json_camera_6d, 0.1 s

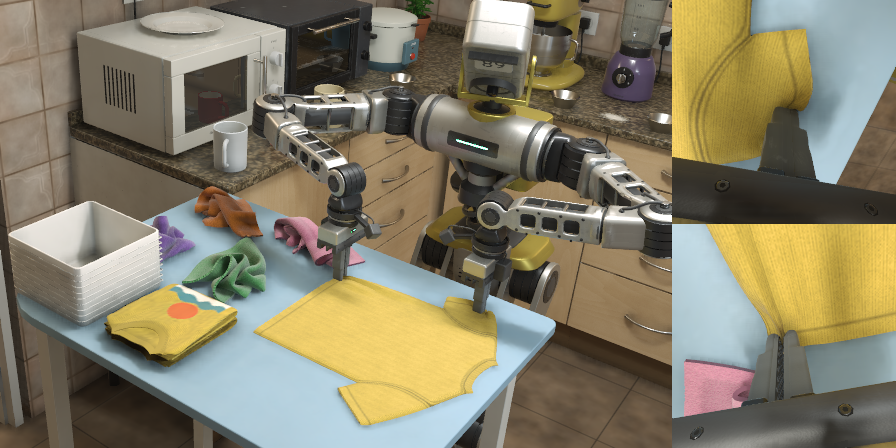R 8 100 1758, -6 89 45, -58 34 -74, 3. L 280 159 1679, -7 89 46, 58 -34 74, 0. Base. Camera 906, 6 -89 -46
{"right": {"position": [0.008, 0.100, 1.758], "rotation": [0.811, 0.308, -0.498, -0.582, 0.338, -0.739], "gripper": 0.003}, "left": {"position": [0.280, 0.159, 1.679], "rotation": [-0.809, -0.316, 0.496, 0.585, -0.336, 0.738], "gripper": 0.000}, "base": [0.000, 0.000, 0.000]}

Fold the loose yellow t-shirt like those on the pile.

{"right": {"position": [0.007, 0.103, 1.759], "rotation": [0.811, 0.308, -0.497, -0.582, 0.339, -0.739], "gripper": 0.000}, "left": {"position": [0.280, 0.162, 1.680], "rotation": [-0.809, -0.316, 0.496, 0.585, -0.338, 0.738], "gripper": 0.000}, "base": [0.000, 0.000, 0.000]}
